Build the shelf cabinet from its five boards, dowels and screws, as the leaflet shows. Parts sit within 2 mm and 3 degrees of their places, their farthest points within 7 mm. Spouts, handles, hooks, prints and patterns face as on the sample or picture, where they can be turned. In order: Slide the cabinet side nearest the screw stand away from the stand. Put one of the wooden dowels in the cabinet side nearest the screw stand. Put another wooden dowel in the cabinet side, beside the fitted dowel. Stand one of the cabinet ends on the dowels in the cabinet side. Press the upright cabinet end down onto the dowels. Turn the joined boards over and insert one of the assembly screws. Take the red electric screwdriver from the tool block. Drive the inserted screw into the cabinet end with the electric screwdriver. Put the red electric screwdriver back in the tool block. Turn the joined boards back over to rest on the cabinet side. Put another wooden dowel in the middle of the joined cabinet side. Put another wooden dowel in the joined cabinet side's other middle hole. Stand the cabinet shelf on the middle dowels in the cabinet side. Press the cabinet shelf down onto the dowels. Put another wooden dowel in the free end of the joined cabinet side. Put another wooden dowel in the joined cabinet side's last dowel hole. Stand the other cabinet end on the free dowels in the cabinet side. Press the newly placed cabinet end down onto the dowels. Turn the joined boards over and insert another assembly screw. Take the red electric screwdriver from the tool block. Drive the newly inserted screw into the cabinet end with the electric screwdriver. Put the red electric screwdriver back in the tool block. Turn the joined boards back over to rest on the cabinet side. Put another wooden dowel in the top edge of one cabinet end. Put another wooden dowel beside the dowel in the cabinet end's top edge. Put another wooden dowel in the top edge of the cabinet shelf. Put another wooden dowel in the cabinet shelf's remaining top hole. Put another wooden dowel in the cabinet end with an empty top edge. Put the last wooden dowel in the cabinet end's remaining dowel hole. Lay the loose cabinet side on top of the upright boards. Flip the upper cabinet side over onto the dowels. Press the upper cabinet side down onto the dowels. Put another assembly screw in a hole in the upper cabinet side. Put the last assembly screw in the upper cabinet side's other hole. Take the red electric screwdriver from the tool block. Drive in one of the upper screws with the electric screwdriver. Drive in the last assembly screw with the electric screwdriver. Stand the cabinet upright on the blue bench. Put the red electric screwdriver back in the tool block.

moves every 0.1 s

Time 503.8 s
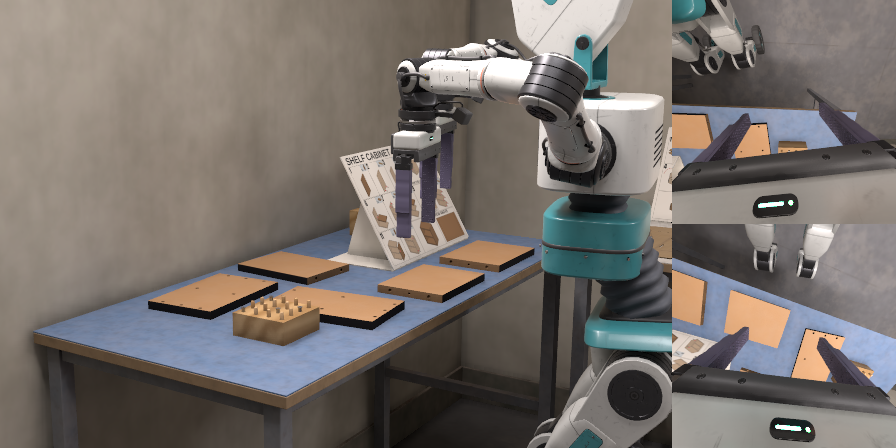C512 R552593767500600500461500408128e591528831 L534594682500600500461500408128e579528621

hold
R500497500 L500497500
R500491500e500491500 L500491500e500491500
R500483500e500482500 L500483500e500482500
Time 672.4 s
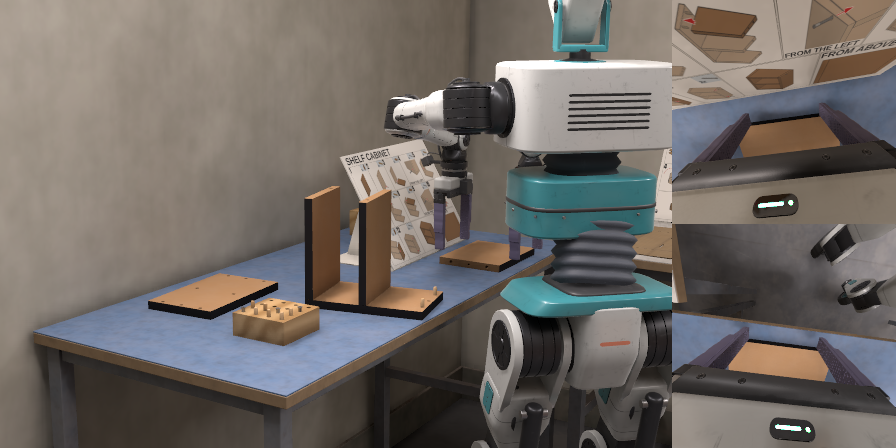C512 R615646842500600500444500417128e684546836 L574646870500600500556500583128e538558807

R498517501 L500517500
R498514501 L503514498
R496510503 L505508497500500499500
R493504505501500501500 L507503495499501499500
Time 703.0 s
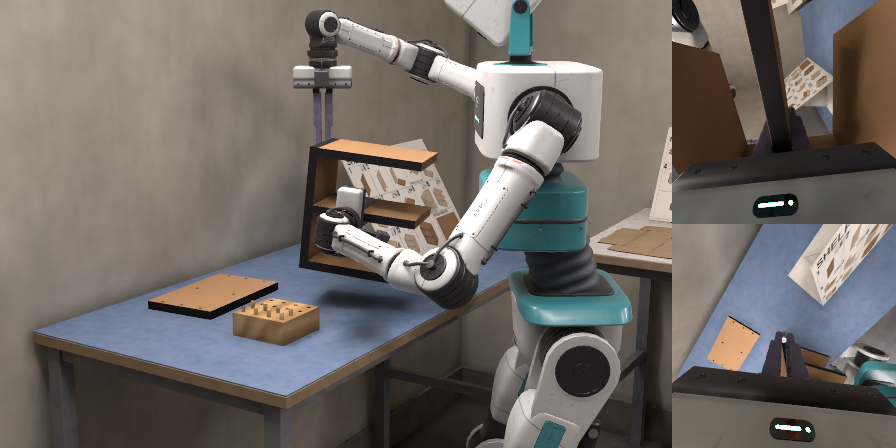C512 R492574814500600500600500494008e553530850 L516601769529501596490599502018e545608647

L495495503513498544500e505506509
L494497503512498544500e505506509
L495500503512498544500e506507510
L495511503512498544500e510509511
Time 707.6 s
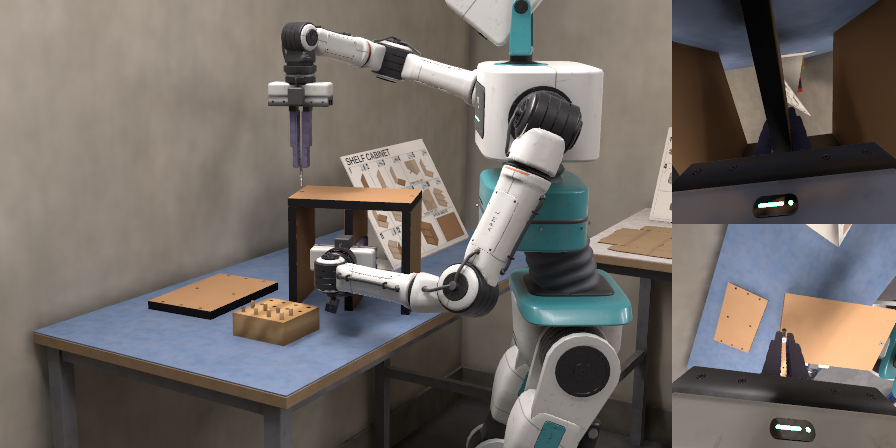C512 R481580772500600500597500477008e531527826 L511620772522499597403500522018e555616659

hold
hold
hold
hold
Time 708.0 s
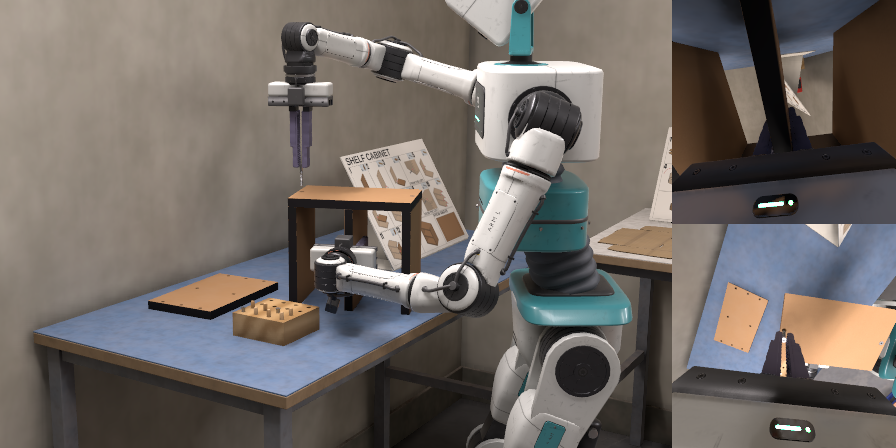C512 R481580772500600500597500477008e531527826 L511620772522499597403500522018e555616659

hold
hold
hold
hold
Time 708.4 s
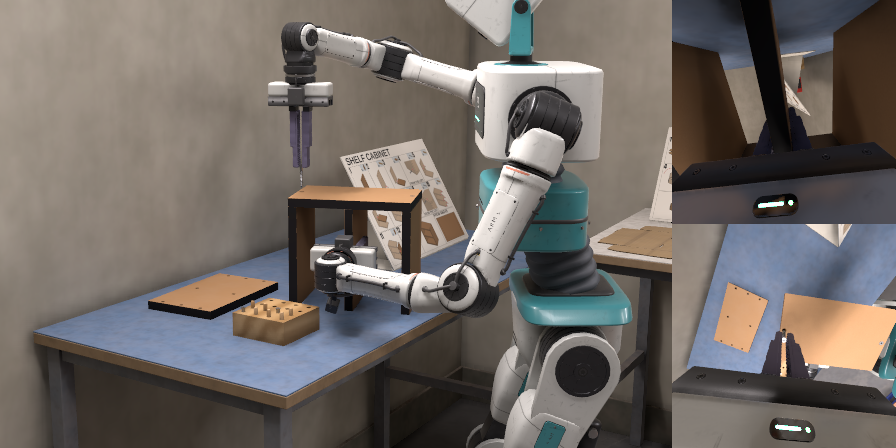C512 R481580772500600500597500477008e531527826 L511620772522499597402500522018e555616659

hold
hold
hold
hold
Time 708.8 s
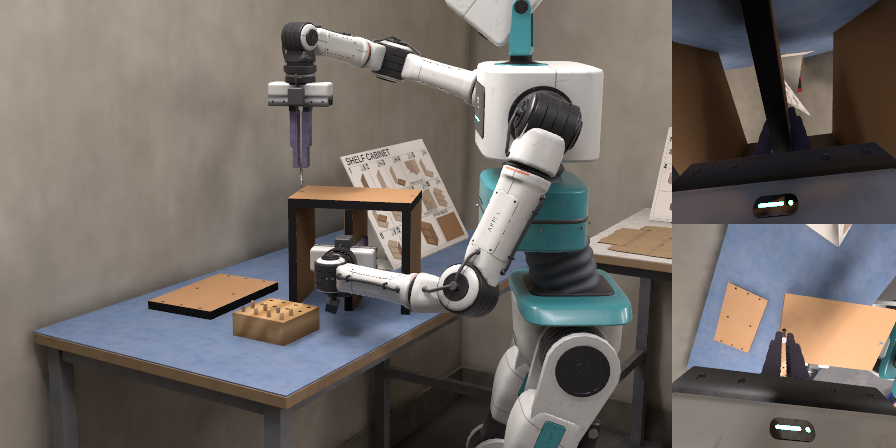C512 R481580772500600500597500477008e531527826 L511620772522498597403500522018e555616659

hold
hold
hold
hold
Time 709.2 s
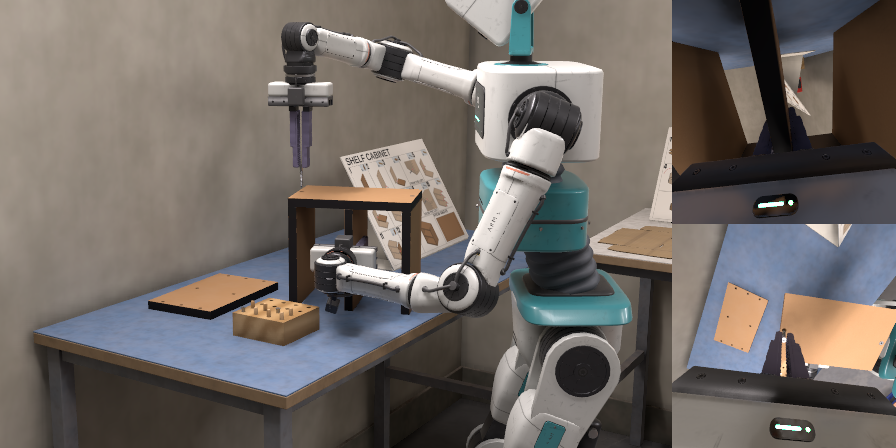C512 R481580772500600500597500477008e531527826 L511620772522498597403500522018e555616660

hold
hold
hold
R501503499
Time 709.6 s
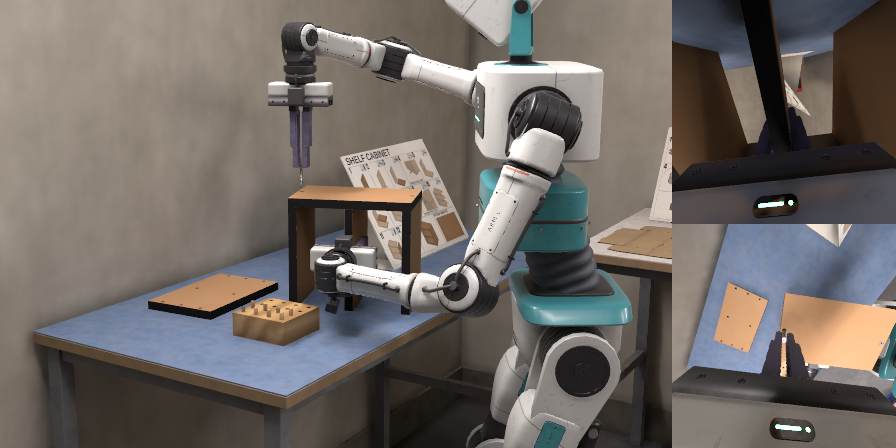C512 R481580772500600500597500477008e531527826 L511620772522498597403500522018e555616659

R501507498
R500509499
R500509500
R500510500
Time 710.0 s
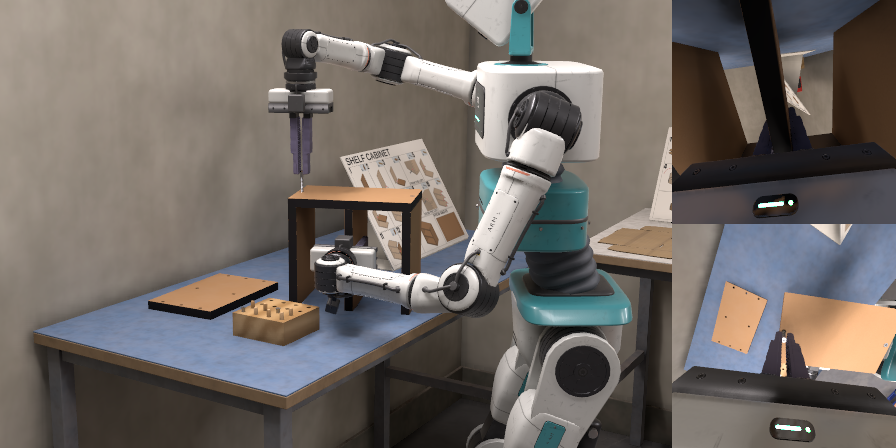C512 R481584771501600500597499477008e531529826 L511620772522498597403500522018e555616660

R500509500
R500509500
R500508500
hold
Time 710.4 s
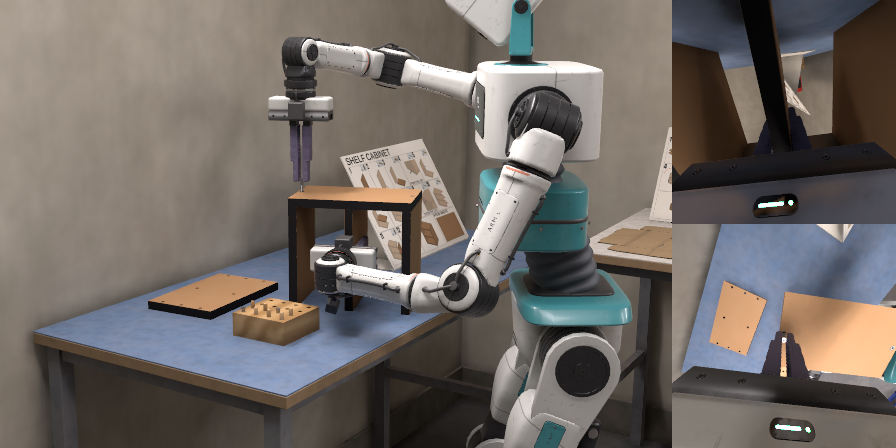C512 R481588771500600500597500477008e530531827 L511620772522498597403500522018e555616660

R500501500
hold
hold
hold
hold
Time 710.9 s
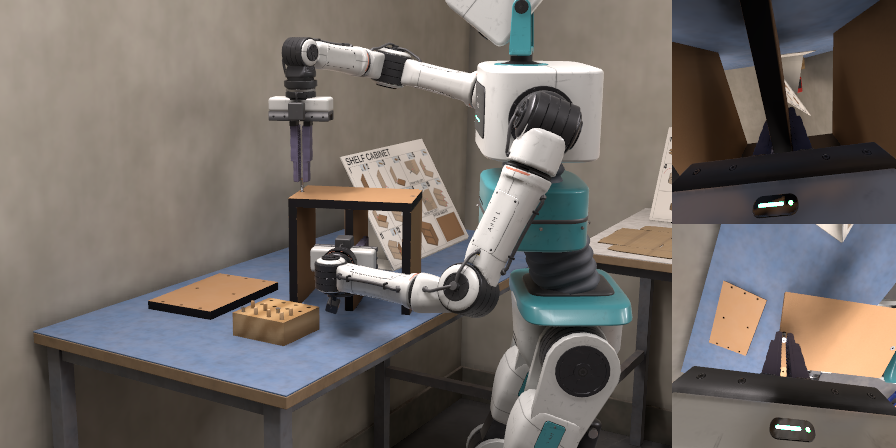C512 R481588771501600500597499477008e530531827 L512620772522499597403500522018e555616659

hold
hold
R500501500500500500516
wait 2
R499501499
hold
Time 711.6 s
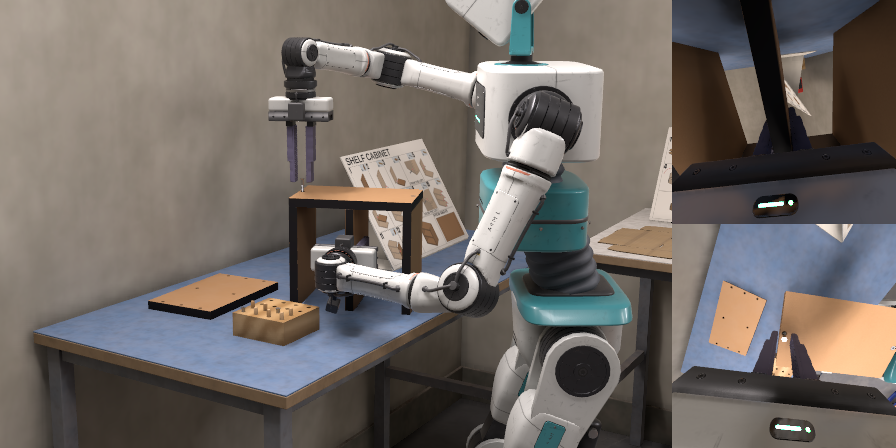C512 R481588771501600500597499477024e530531826 L512620772523499597403500523018e555616659

L499501500
R500499501
R500492501
R500483500500500500540
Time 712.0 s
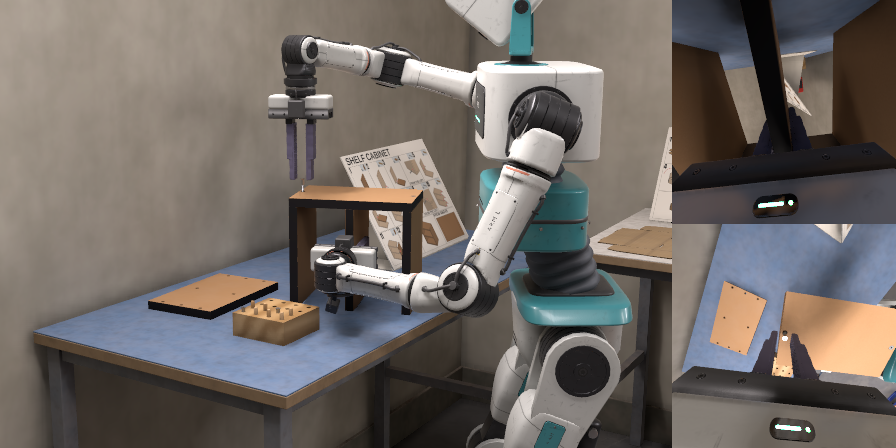C512 R481585771501600500597499477035e530531826 L512620772523499597403500523018e555616659

R501482505501504500540
R503488512503510500520
R504494522504518500500e507491508
R506498529505525499500
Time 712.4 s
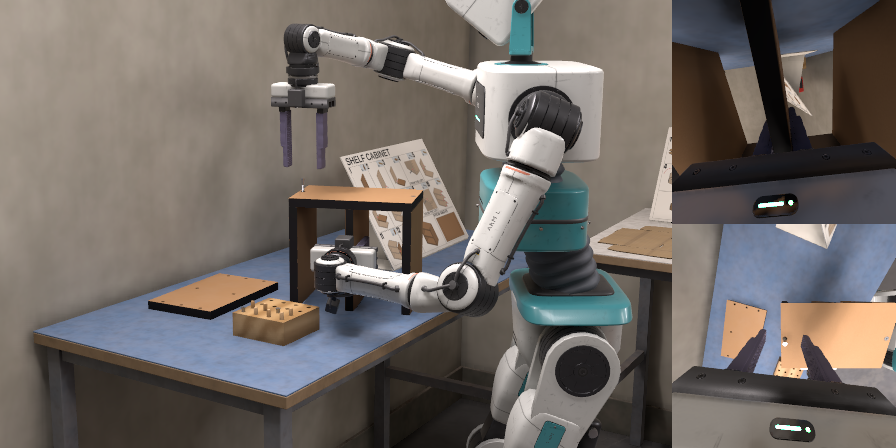C512 R482581778501600505591501458066e532527828 L512620772524499597403500524018e555616660

R508499533506528499500
R508501534507529499500
R508500535508529499500e512489510
R508500535508530499500e512485508
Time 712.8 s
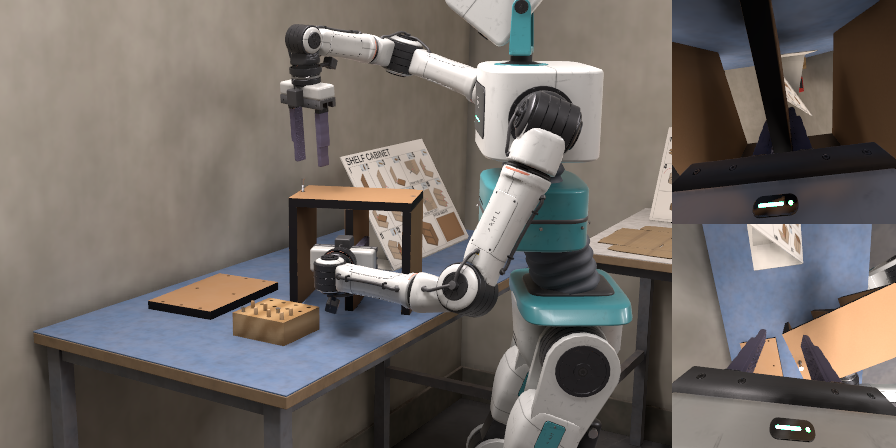C512 R486581794507599514563507423066e537524833 L512620772524498597403500524018e555616660

R508499534507530501500
R508500535508529501500e512491509
R508500535509529501500e511489507
R508499534509529502500e511490507
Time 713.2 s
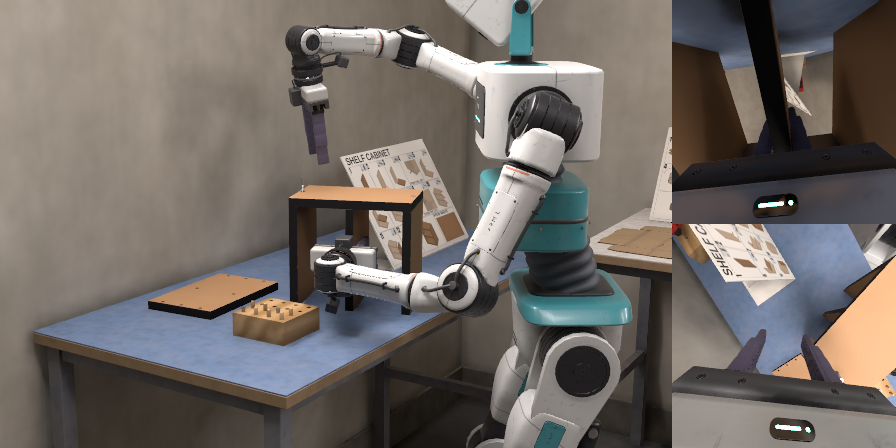C512 R490580809513597521522518404066e542520837 L512620772524498597403500524018e555616660

R508500534510528503500e512489506
R508500534510528504500e511491506
R508499534510528505500
R508499535511528505500
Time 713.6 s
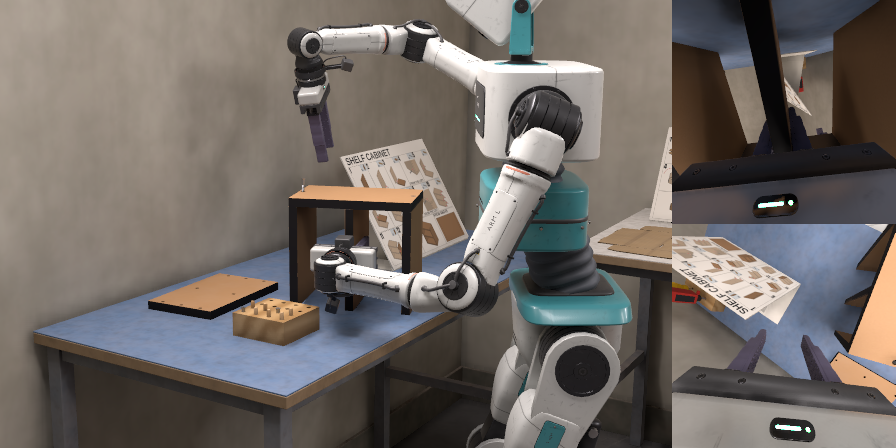C512 R493580822517594528484531406066e547517841 L512620772524498597403500524018e555616660

R508499535512528505500
R508499534512527506500
R508500534512527507500
R508500534512527508500e507499505
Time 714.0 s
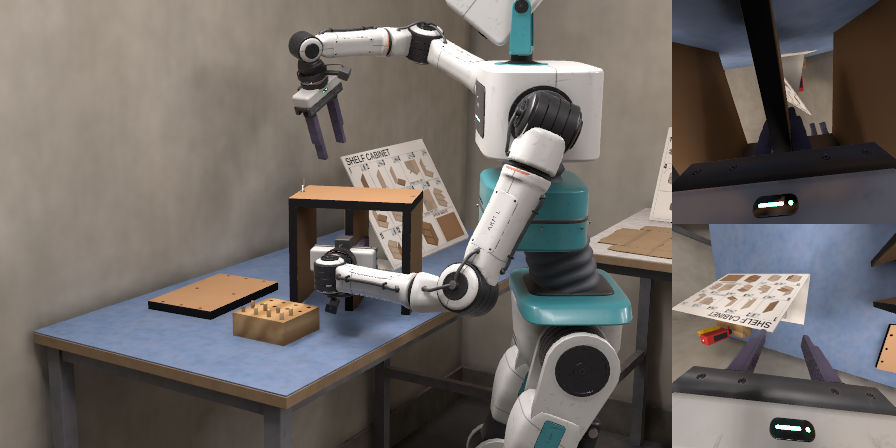C512 R498580839523590537440543433066e551518844 L512620772524498597403500524018e555616660

R508499535513526508500e508498505
R508498535513526508500e507500505
R508499534513526509500
R508500534514525510500
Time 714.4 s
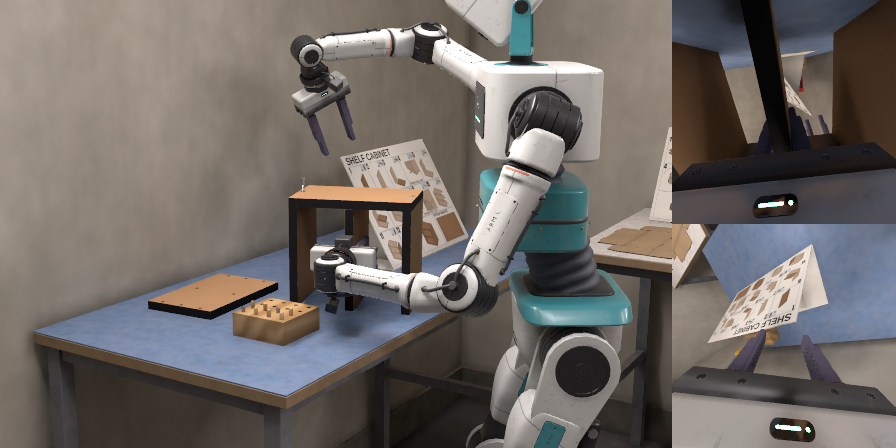C512 R501580853527586544417544466066e554518846 L512620772524498597403500524018e555616660

R508499534514524510500
R508499534515524510500
R508499534515524511500
R508499535515524512500
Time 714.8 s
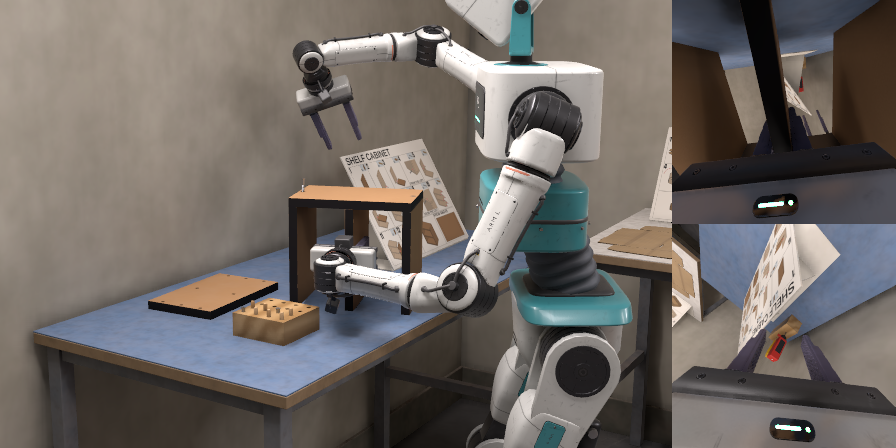C512 R505579868532580551406532509066e556520849 L512620772524498597403500524018e555616660

R508500537516523512500
R509502540516522512500
R511506546514520511500
R513511553512517509500
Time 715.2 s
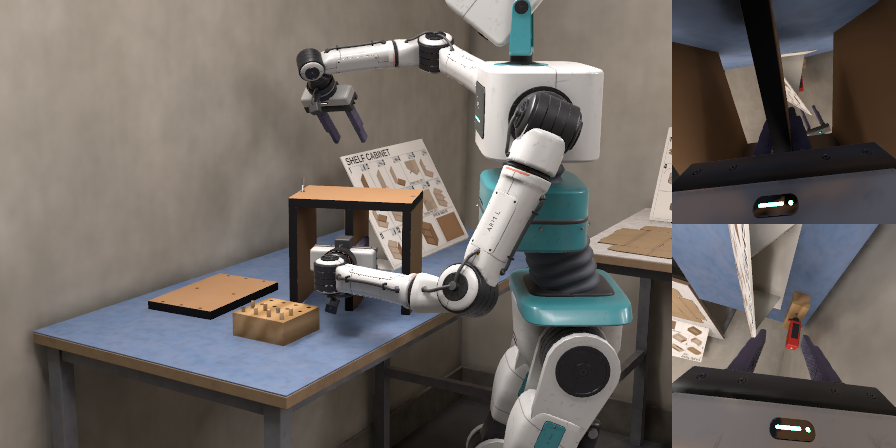C512 R510581889538573557413506549066e559523852 L512620772524498597403500524018e555616660

R513517557508511506500
R512521557504505503500
R511523554e505522508
R510522550e503523506
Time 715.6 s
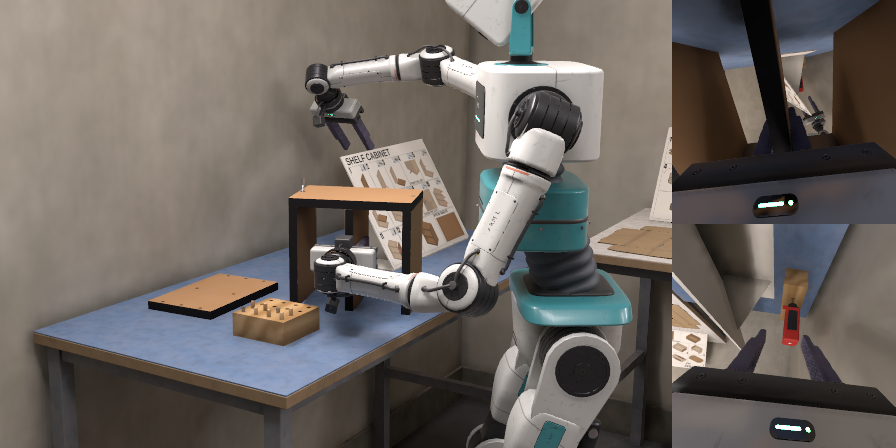C512 R516590914540571558418500557066e561531855 L512620772523498597403500523018e555616660

R508518540e500514502
R505512528e497511501
R501507514
R500503505
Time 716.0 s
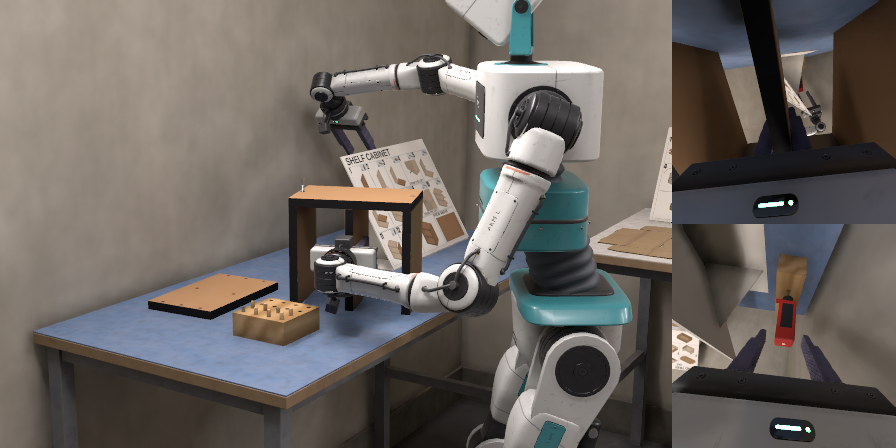C512 R518594924540571558417500556066e560537856 L512620772523498597403500523018e555616660

hold
hold
hold
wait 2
R499501500
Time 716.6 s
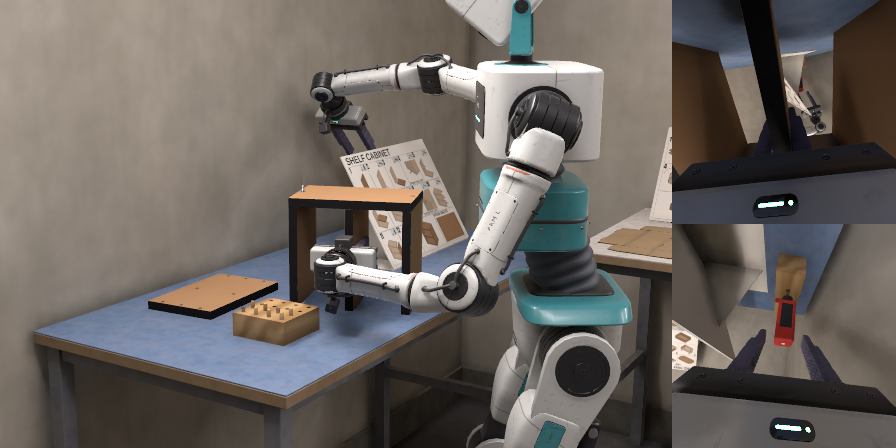C512 R518594924539571558417500556066e560537856 L512620772523498597403500523018e555616660

hold
R500501499
hold
R500500500
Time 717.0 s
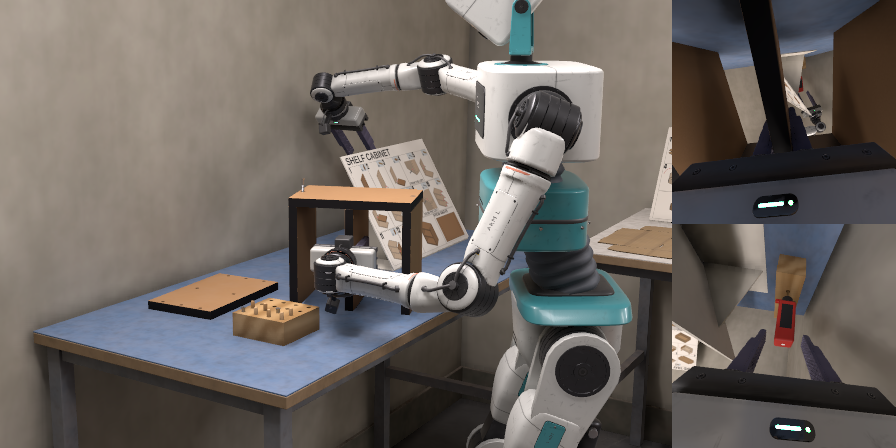C512 R518595924539571558417500556066e560537856 L512620772523498597403500523018e555616660

hold
hold
hold
hold
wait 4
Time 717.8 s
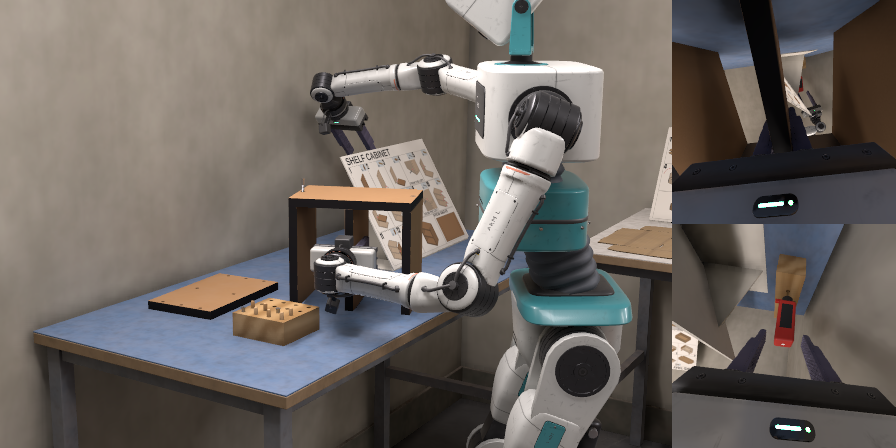C512 R518595924539571558417500556066e560537856 L512620772523498597403500523018e555616660

hold
hold
hold
hold
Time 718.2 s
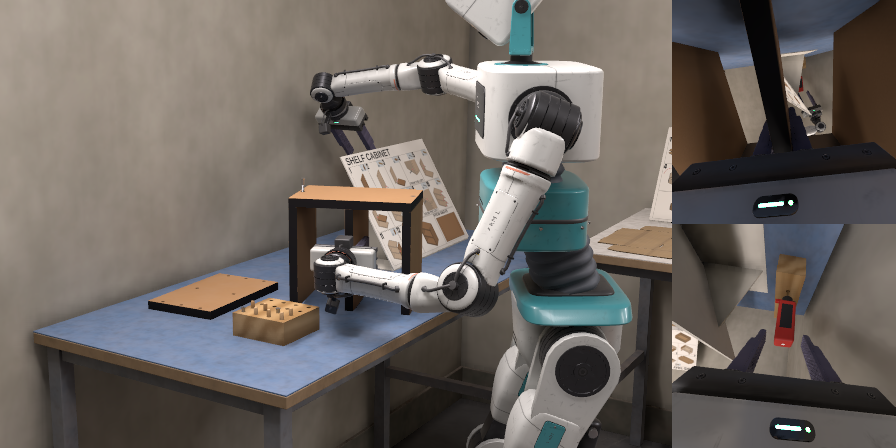C512 R518595924539571558417500556066e560537856 L512620772523498597403500523018e555616660

hold
hold
hold
hold
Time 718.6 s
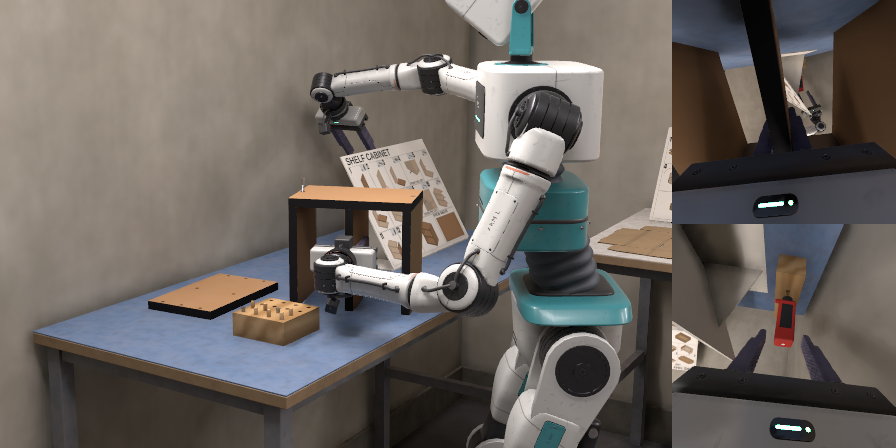C512 R518595924539571558417500556066e560537856 L512620772523498597403500523018e555616660

hold
hold
hold
R503506506
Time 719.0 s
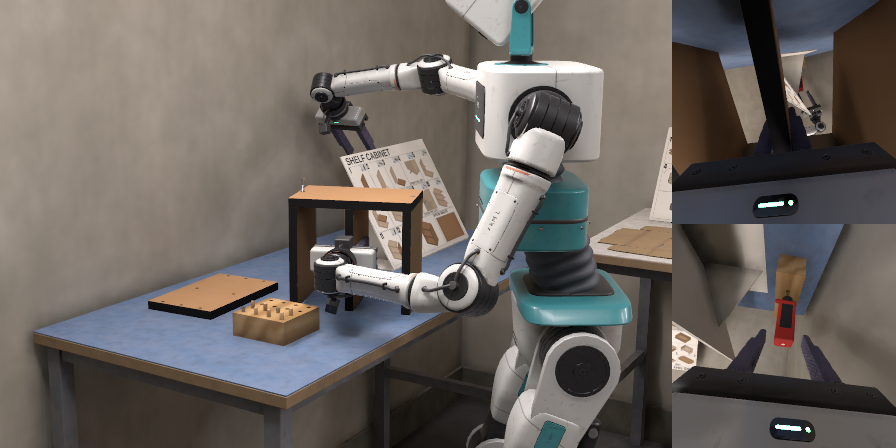C512 R518595924539571558417500556066e560537856 L512620772523498597403500523018e555616660

R505513513
R508518516
R510520517
R512521517
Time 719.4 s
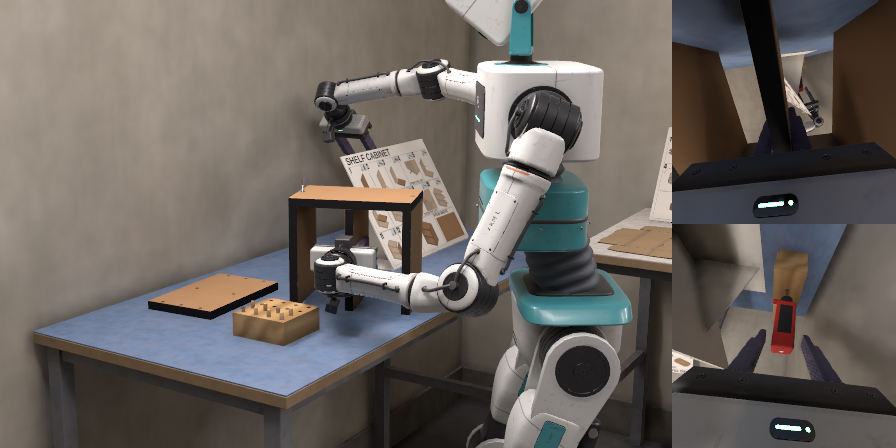C512 R521601929539571558417500556066e560541856 L512620772523498597403500523018e555616660

R511520517
R509518515
R507514512500500500460
R504508507500500500460
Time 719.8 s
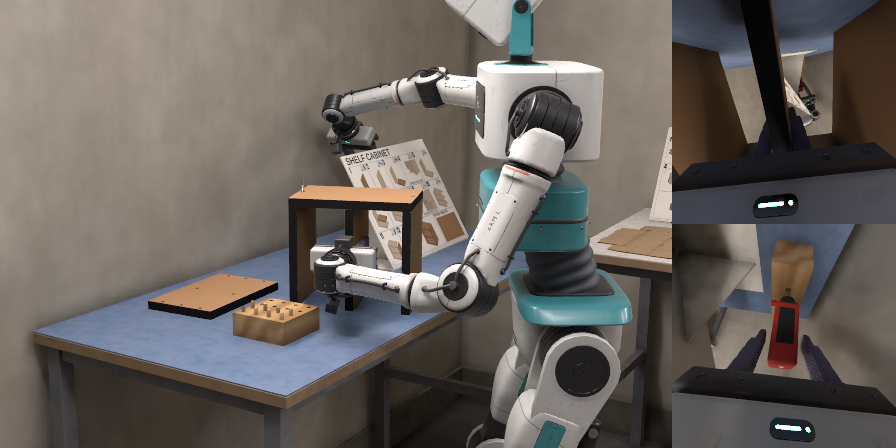C512 R526610937540571558417500556066e559545856 L512620772523498597403500523018e555616660

R501502502500500500460
hold
R500500500500500500460
R500500500500500500490
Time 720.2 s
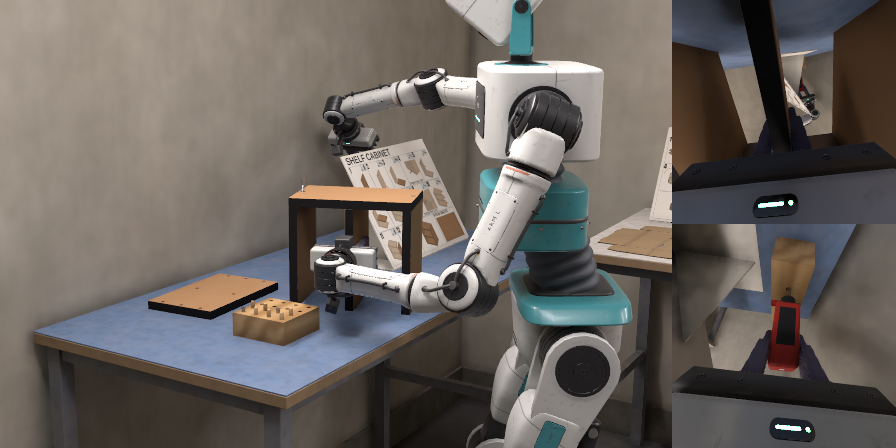C512 R526610938540571558417501556042e559546856 L512620772523498597403500523018e555616660

R499500500501500500490
R499500500501500501490
R500499500
R500490501
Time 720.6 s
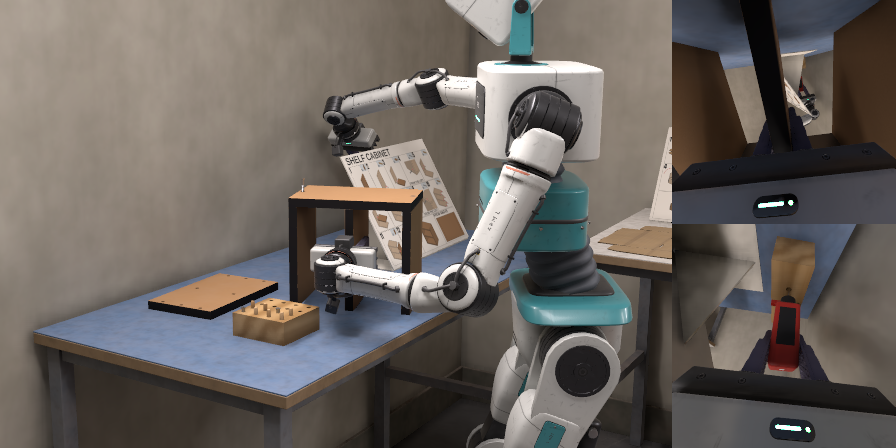C512 R526610937540571559417500556042e560545856 L512620772523498597403500523018e555616660

R499478501500500500500
R499468500
R499463499
R499464498e505484501
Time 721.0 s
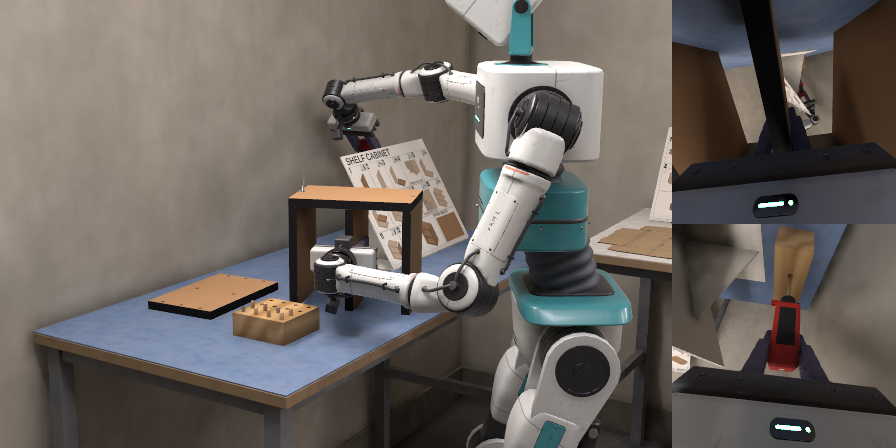C512 R526598937540571558417500556042e562541857 L512620772523498597403500523018e555616660

R497468494e503483499
R491475483
R485482470
R479484459
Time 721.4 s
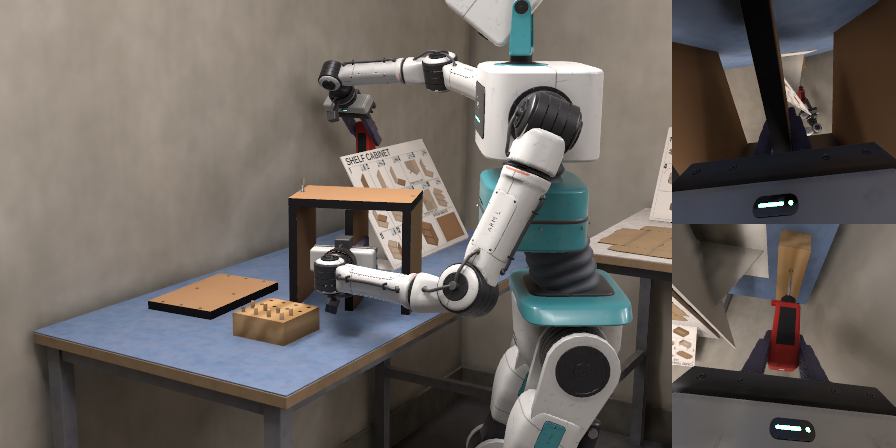C512 R522587930539571559417500556042e563535857 L512620772523498597403500523018e555616660

R476482451
R474481446
R474481445e484486488
R473482445
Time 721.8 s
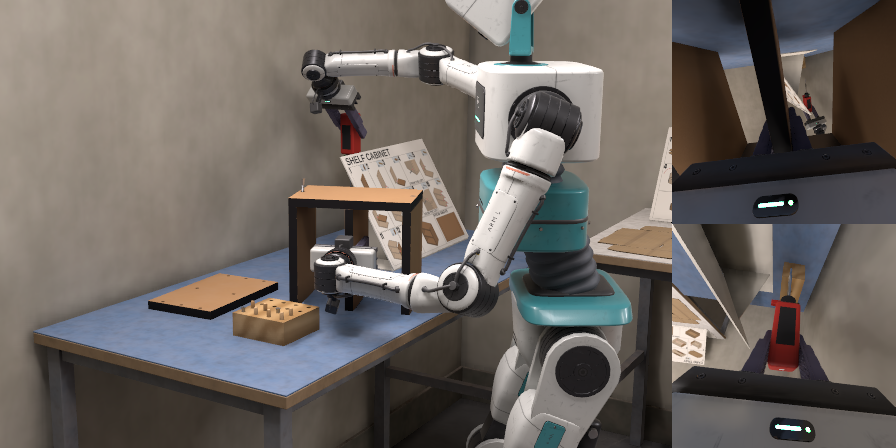C512 R513580910539571559417500556042e559530854 L512620772523498597403500523018e555616660

R473481446
R473482446
R474482446e475482474
R474482446499499500500e475474468
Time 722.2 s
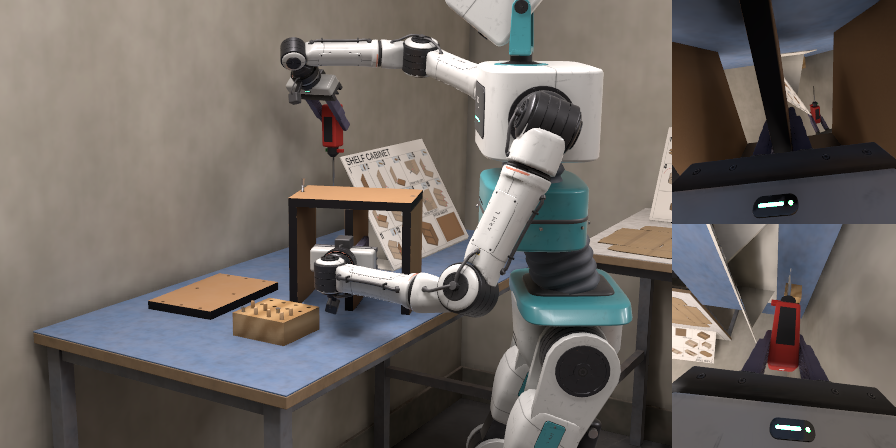C512 R499571884540571559417500556042e548524844 L512620772523498597403500523018e555616660

R474481445498497500500e478475466
R477482445495492500500e487477472
R480482445492485500500e497478482
R485484449488478500500e507481495
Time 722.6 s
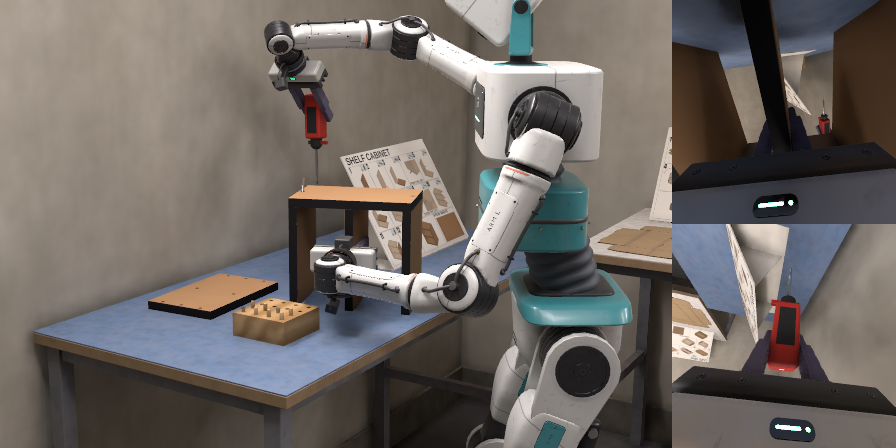C512 R489563859532574559410503544042e542513832 L512620772523498597403500523018e555616660

R489487454486474500500e513485504
R492490459486473500500e515489508
R493490461487472500500e515492509
R494490461488471500500e514494509
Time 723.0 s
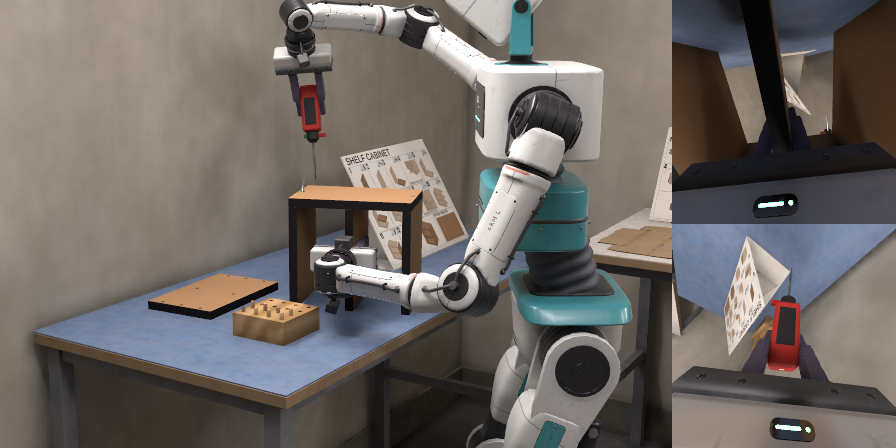C512 R485558840509585551400508503042e548508835 L512620772523498597403500523018e555616660

R494489461489471501500e513496509
R495489461491471502500e512497508
R495489461493470503500e511497507
R494489461494470504500e509498507
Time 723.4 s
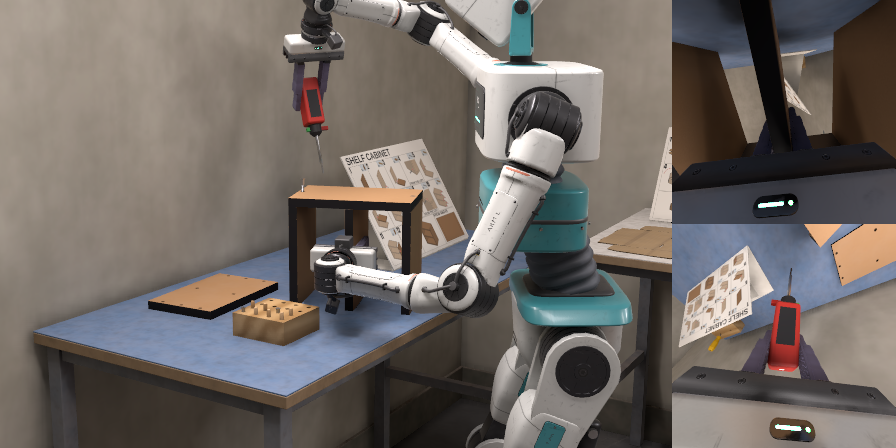C512 R482553822485591538409503458042e553506838 L512620772523498597403500523018e555616660

R494487461496471505500e508499506
R495488461497471505500e507500505
R495488461499470506500e506501505
R494487461500470508500e506501505
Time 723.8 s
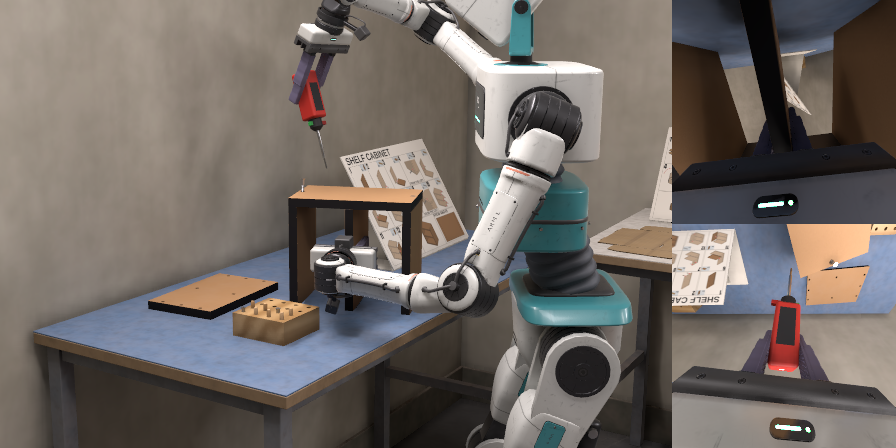C512 R480548805463590522438494422042e556506841 L512620772523498597403500523018e555616660

R495486461501471509500e505501504
R495486460503472510500e503501503
R495486460504472511500e502502503
R495487461505472511500e502503504
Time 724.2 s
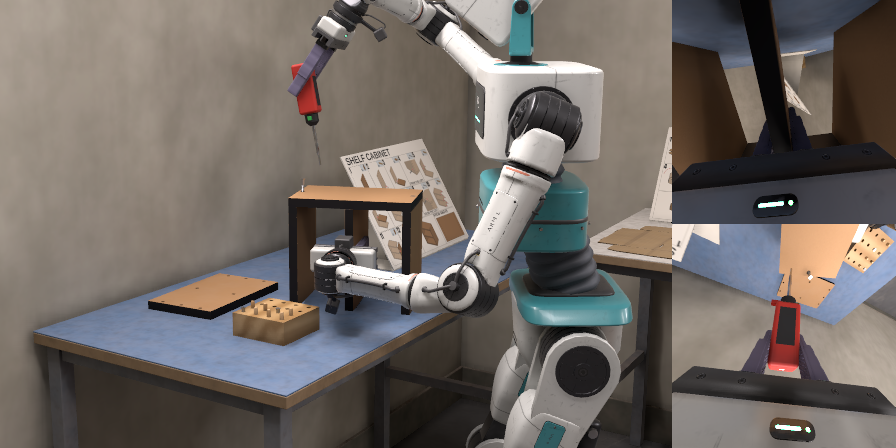C512 R477543789446584508473492404042e558507842 L512620772523498597403500523018e555616660

R496487462505473512500e501503503
R497489467504477511500e500504503
R498493473503482508500e499504503
R499502483502488505500e499505503
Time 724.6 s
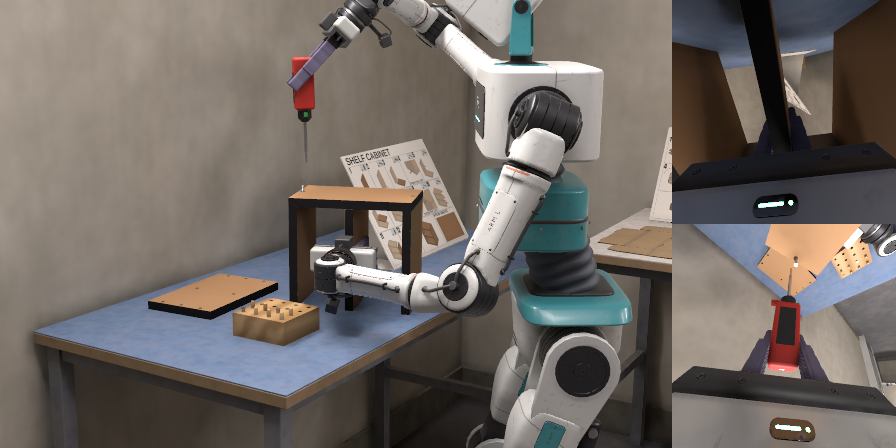C512 R475538773432572489515499401042e557508843 L512620772523497597403500523018e555616660

R500508492501494503500e500505503
R500507498500498501500
hold
hold
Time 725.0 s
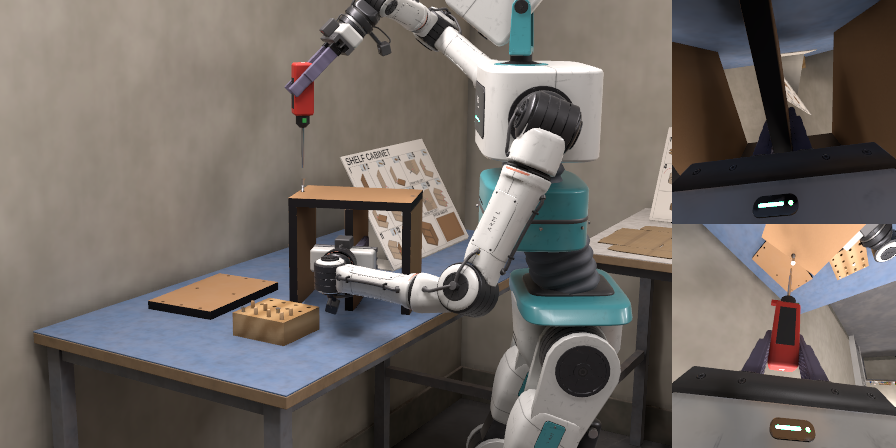C512 R475541770431571485521500402042e557510844 L512620772523498597403500523018e555616660

hold
hold
hold
hold
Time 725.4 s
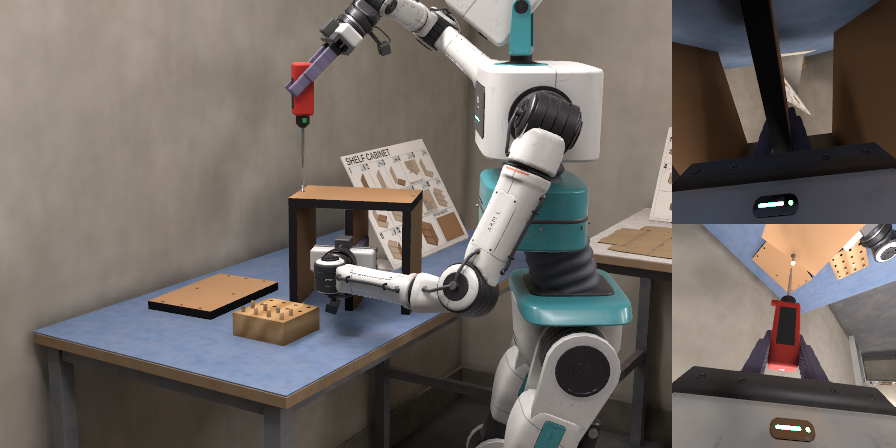C512 R475541770431571485521500402042e557510844 L512620772523498597403500523018e555616660

hold
hold
hold
hold
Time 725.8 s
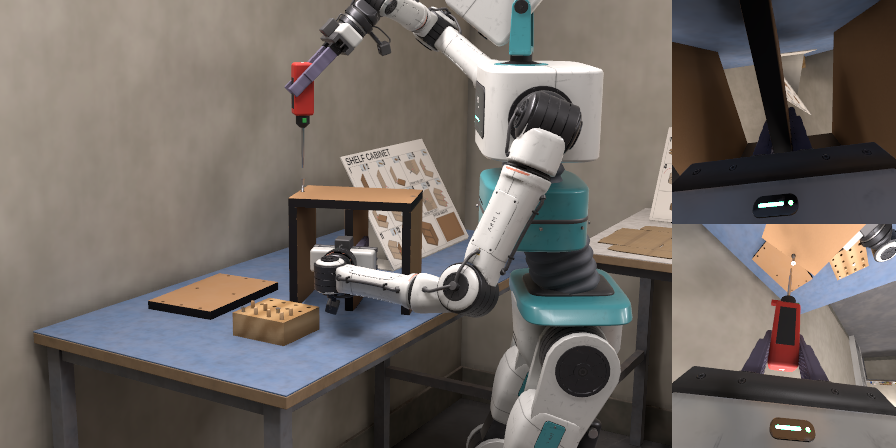C512 R475541770431571485521500402042e557510844 L512620772523498597403500523018e555616660

hold
hold
hold
R500504500
R499509499
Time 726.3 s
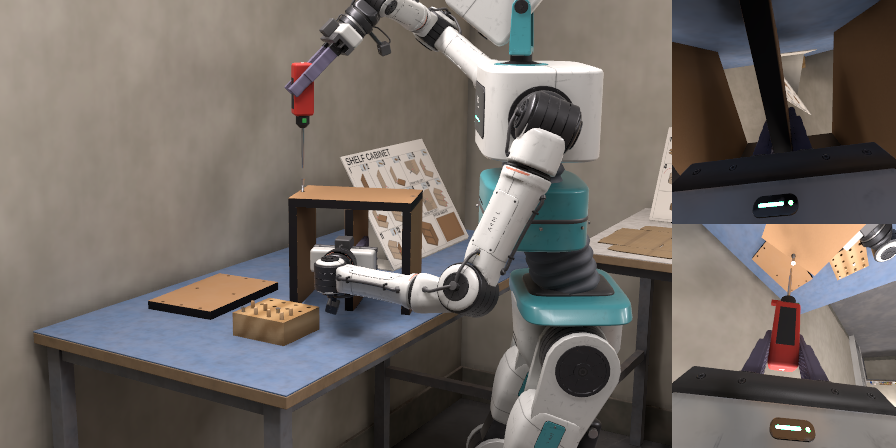C512 R475541770431571485521500402042e557510844 L512620772523497597403500523018e555616660

R499510499
R499509499499500499500
R500508500
R500506500
